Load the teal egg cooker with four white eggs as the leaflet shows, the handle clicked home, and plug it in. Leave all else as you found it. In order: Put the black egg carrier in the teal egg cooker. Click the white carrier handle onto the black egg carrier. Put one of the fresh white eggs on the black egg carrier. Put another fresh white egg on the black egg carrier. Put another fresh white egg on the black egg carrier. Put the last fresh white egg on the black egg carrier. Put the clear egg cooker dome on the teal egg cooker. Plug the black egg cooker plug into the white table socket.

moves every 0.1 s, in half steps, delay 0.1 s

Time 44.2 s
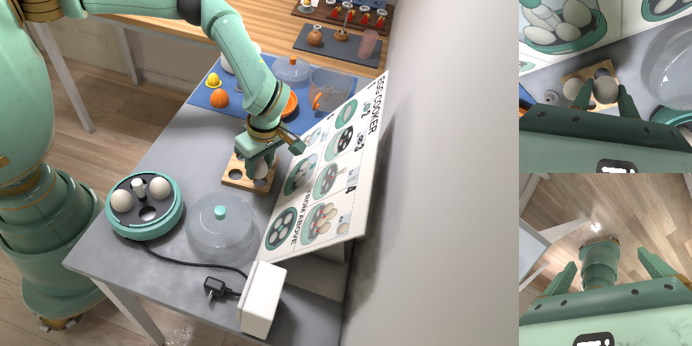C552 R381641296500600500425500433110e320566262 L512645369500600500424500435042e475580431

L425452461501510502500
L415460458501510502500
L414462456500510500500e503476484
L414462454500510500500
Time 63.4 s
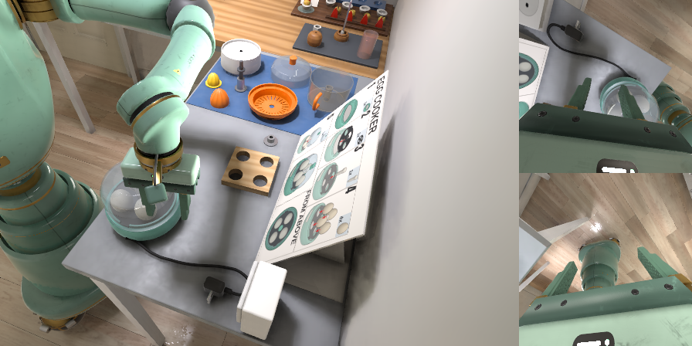C552 R381641296500600500425500433110e320566262 L472629325495599484400496509051e474579407

L565550432484522497500
L565548432483522500500
L555548445485520499500
L535548466490512497500
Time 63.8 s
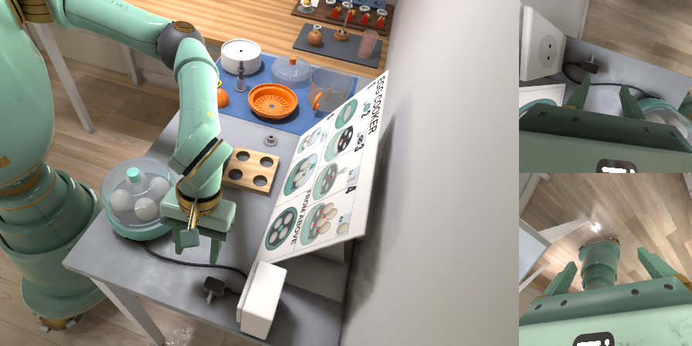C552 R381641295500600500425500433110e320566262 L486639311491596474403498526054e470588395

L518538485494506496500
L506518494497502497500
hold
hold
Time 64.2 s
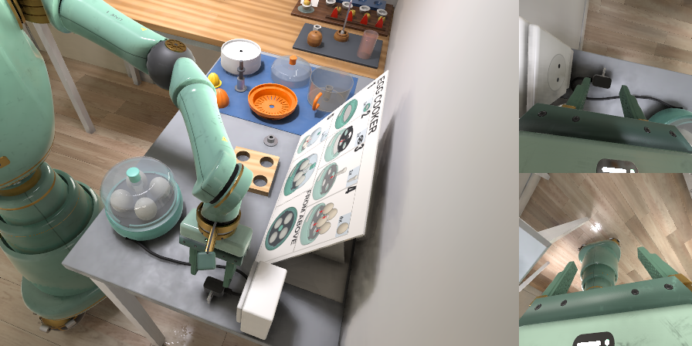C552 R381641296500600500425500433110e320566262 L491647306490595471405500532054e467592389

hold
L505526502
L509548501
L506546500
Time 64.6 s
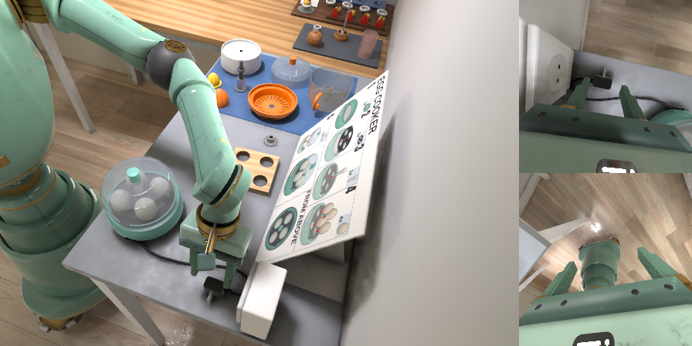C552 R381641296500600500425500433110e320566262 L491649306490595470405500532054e467593388

L502528499
L499512503
L499504503
hold
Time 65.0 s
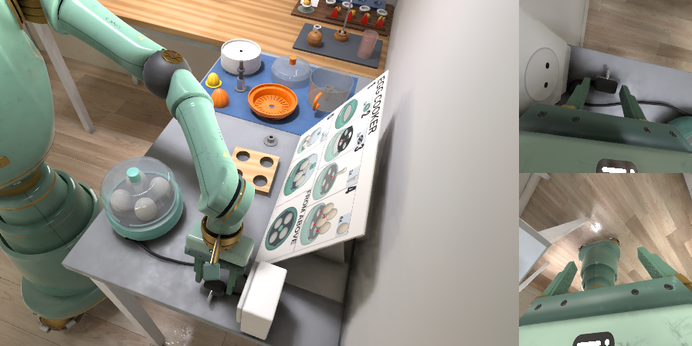C552 R381641295500600500425500433110e320566262 L492656306490595470405500532054e465596387

L500498500502500499460
L498498501502500499460
L498500501500500500461
hold
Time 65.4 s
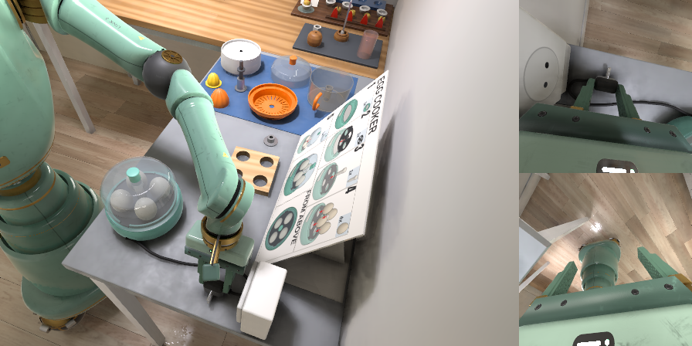C552 R381641295500600500425500433110e320566262 L492656306490595471405500532039e465596386

hold
hold
L500472500499498503500
L498448501498494505500
